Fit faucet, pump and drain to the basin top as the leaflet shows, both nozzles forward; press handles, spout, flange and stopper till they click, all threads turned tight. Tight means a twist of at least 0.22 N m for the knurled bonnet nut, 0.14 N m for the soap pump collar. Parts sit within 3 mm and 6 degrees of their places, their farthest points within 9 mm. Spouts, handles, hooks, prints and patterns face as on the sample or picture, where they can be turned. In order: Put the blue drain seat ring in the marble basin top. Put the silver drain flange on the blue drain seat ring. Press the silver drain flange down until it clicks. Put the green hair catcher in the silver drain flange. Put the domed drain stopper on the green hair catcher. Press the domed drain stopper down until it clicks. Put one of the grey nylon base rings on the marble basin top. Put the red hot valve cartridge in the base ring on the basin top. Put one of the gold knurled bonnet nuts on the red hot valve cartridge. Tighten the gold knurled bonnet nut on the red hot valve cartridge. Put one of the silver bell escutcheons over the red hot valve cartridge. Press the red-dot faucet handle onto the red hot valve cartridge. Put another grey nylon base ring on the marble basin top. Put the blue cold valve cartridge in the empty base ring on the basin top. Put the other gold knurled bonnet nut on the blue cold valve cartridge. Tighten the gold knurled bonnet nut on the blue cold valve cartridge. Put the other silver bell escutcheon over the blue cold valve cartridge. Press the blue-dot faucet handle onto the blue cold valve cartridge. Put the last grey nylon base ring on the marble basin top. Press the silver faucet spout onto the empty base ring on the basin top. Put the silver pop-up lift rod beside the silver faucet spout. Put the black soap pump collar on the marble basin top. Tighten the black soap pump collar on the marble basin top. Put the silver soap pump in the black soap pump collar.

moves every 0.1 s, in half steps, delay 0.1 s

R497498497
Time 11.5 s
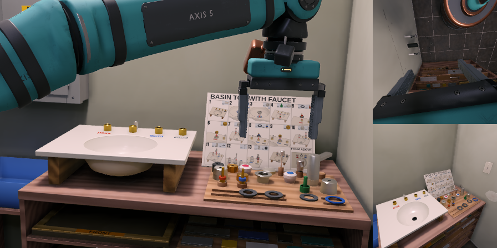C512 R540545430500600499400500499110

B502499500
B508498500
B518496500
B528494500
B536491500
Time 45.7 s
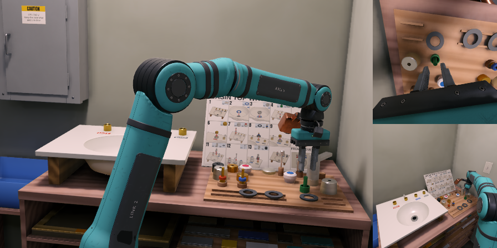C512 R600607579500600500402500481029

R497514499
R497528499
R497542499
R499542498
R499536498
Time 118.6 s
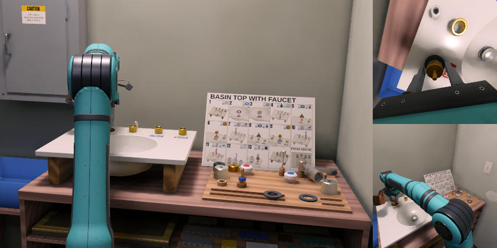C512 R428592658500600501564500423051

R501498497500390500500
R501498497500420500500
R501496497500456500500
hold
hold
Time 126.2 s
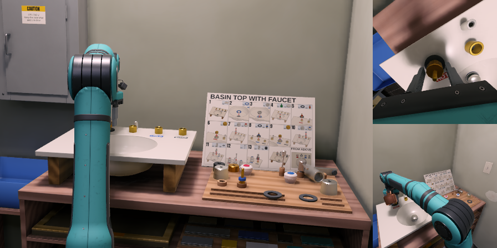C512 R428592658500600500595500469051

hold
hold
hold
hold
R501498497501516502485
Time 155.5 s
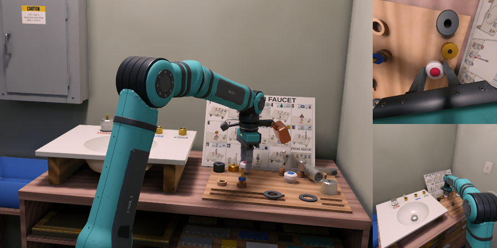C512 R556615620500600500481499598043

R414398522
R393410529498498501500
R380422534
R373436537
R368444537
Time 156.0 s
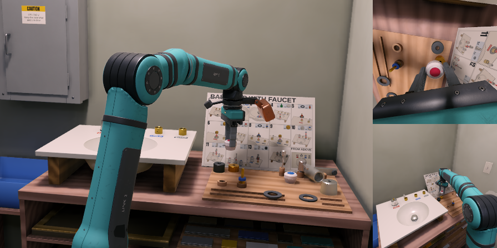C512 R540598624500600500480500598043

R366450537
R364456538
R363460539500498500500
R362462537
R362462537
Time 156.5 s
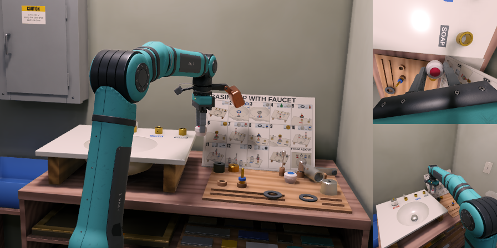C512 R513589632500600500480501598043

R363462539
R363464539
R363464539501498502500
R363464539
R364462538
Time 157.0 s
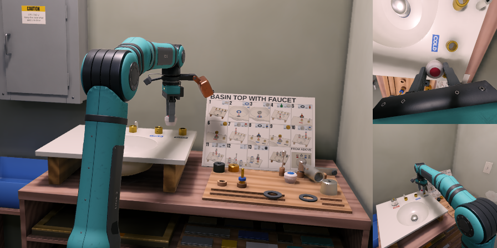C512 R483581641501600500479501598043

R364462538
R364462538
R364464538
R363464539501498502500
R363468539
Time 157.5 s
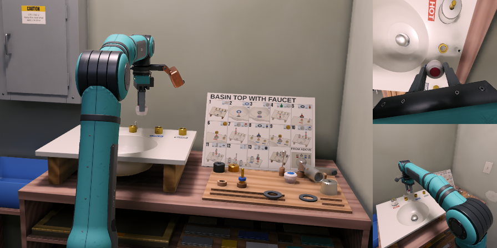C512 R455574650501600500478500598043

R365474536
R379492532
R398508526
R434520518
R463526511
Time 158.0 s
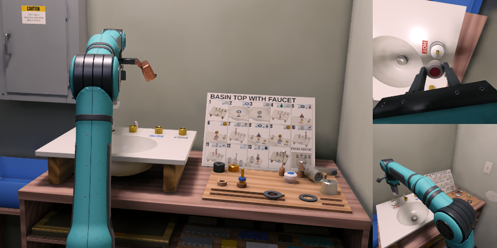C512 R432571656500600500478500597043

R487518501
hold
R501500497
hold
hold
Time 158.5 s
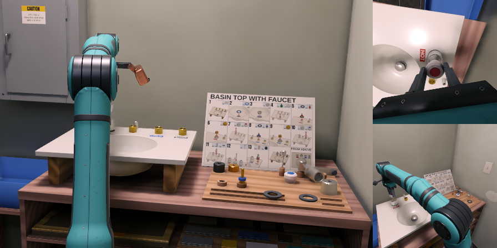C512 R427575658500600500478500597043

hold
hold
R504498498
hold
hold
R501496497
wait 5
R501500497
R501504497
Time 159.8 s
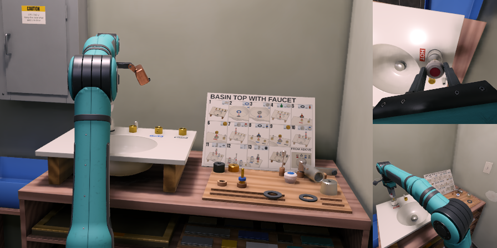C512 R427575658500600500478500597043

R500508496
R498510496
R498512496
R499512498
R502512499
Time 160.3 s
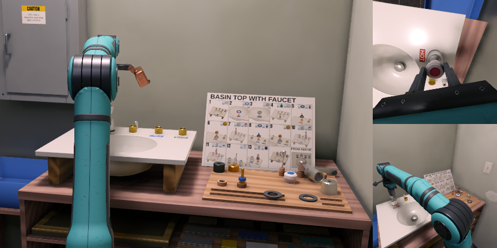C512 R427577657500600500478500597043

R502510499
R501510497
R501510497
R501512497
R501512497
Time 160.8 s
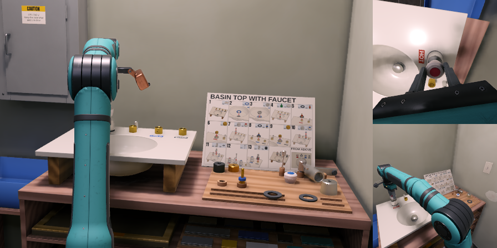C512 R427580658500600500478500597043

R501510497
hold
hold
hold
R501504497
R501510497
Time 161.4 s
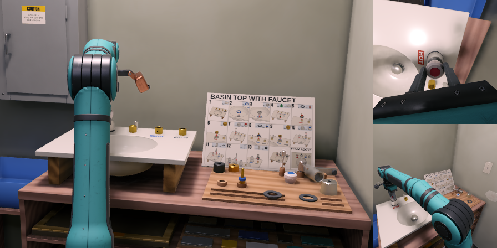C512 R427582657500600500478500597043

R501518497499498498500
R502524499
R502528499
R502530499
hold
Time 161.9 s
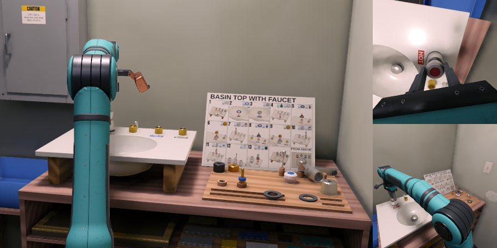C512 R427582657500600501477499597043

R502530499
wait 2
R501520497
R501512497
R501506497
R501502497498502501515
hold
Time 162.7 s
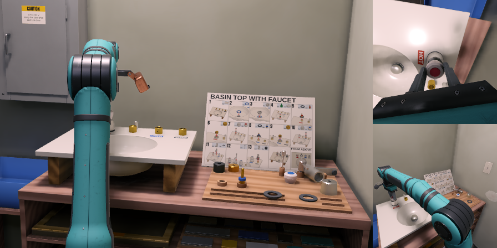C512 R427582658500600501477500597043

hold
hold
hold
hold
R502496499
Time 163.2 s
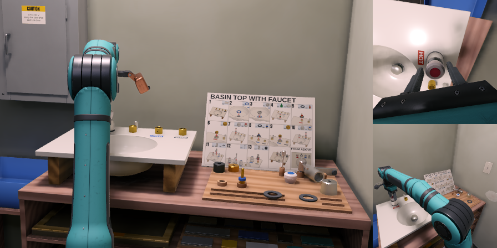C512 R427583658500600500477500597058

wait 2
R501482497
R503466497500498500500
R511448489502496499500
R528442478500492500500
R562456457500486500500
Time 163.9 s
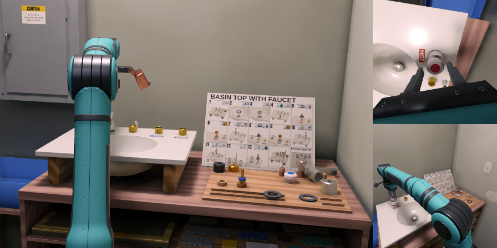C512 R428578657500600500476500597058

R595478437500478500500
R623504420500470500500
R636518410500466500515
R641528406500466500500
R642532408502466499500
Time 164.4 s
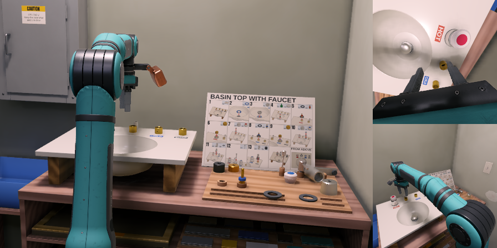C512 R452576642500600500457500590073

R641534406502466499500
R639532406501466497500
R639532406499466498500
R640532408499466498500
R641534406499466498500
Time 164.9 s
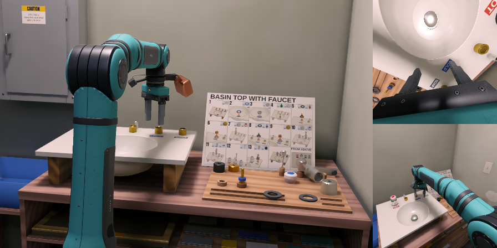C512 R480583623499600500437500577073

R641532406501466497500
R641532406501466497500
R641532406501466497500
R640532408499466498500
R640534408499466498500
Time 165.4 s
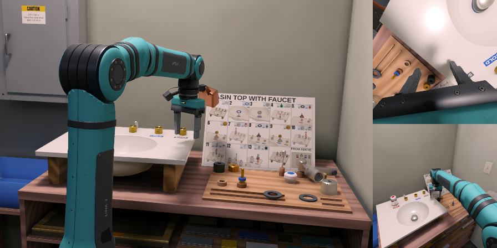C512 R506590606500600500421500562073

R639532406499466498500
R641532406499466498500
R641532406499466498500
R642532408499466498500
R640534408501466497500
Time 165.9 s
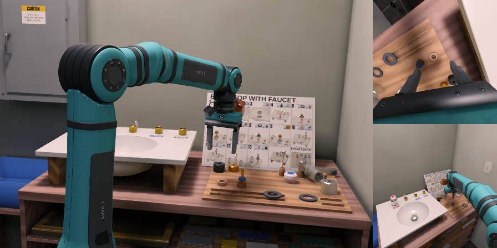C512 R538598586500600500408500539073

R640536408501466497500
R634544411499466498500
R626554416499470498500
R604564432499474498500
R578566449499482498500
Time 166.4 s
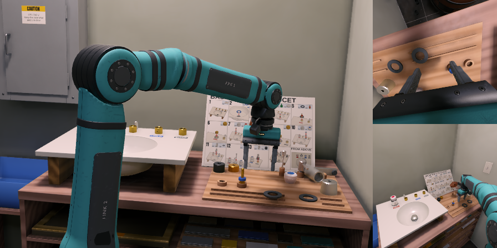C512 R562606570500600500402500518073

R545558468499488498500
R524544484
R508526493
hold
hold
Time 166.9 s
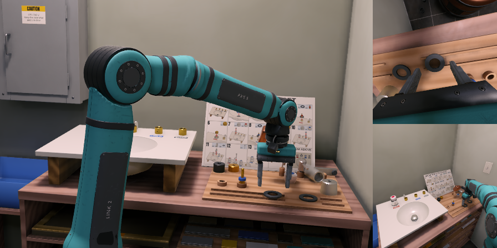C512 R571617565500600500401500512073

hold
hold
hold
hold
R496496500
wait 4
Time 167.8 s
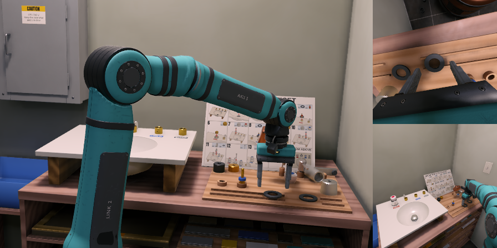C512 R570617565500600500401500512073

R497506497
R497516497
R497526497
R499532498
R499528498
R497522499
